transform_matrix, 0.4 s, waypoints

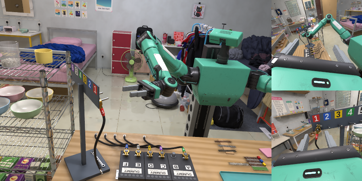R 662 -623 450, 52 -85 6, -85 -52 0, 50. L 526 108 665, -19 -97 -13, -91 23 -35, 110. Base. Camera 1433 -620 789, -92 3 -40, 0 100 7
right matrix: -0.031 -0.852 0.523 0.662 0.057 -0.524 -0.850 -0.623 0.998 0.004 0.065 0.450; gripper: 0.050
left matrix: -0.370 -0.909 -0.191 0.526 -0.053 0.226 -0.973 0.108 0.927 -0.350 -0.132 0.665; gripper: 0.110
base: 0.000 0.000 0.000

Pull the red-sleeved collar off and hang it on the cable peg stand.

done
